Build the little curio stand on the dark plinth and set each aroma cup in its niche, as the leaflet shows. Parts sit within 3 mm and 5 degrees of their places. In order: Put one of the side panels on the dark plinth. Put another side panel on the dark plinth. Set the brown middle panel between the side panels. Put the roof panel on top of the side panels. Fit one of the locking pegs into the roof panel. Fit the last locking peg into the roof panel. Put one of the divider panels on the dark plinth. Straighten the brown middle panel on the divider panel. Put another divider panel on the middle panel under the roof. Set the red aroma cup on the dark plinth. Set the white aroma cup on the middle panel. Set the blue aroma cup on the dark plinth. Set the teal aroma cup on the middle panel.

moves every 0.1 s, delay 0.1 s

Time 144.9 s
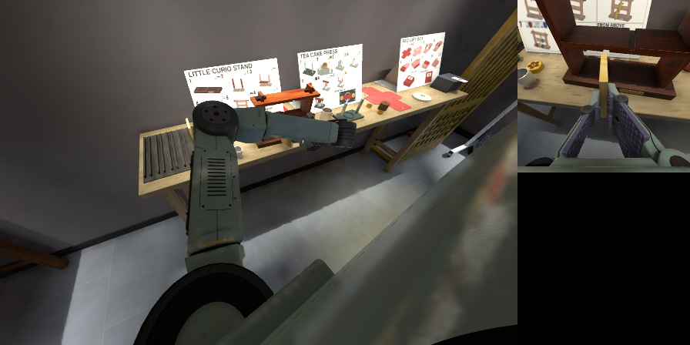C550 R535614396456559568586504551009e476558334

R499499500501500500500
hold
hold
hold
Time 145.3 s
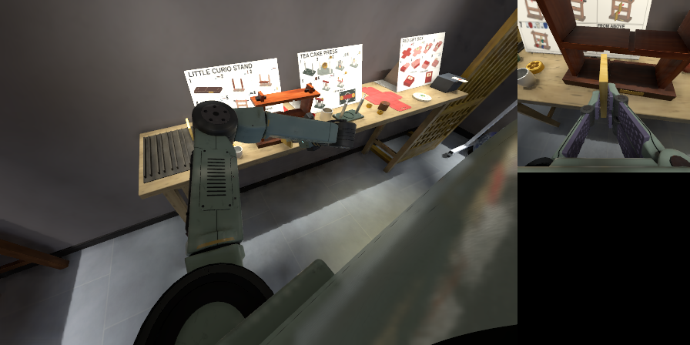C550 R535614396457558569586503551009e476558333

R499500503
R499499506500499501500
R500499506
R501500503
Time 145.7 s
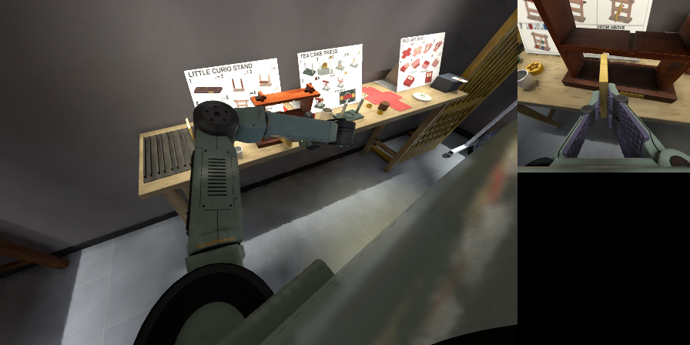C550 R535614398455558568585504552009e477558334

R501500502
R501500502
R499500501500503499500
R497500500501506499500
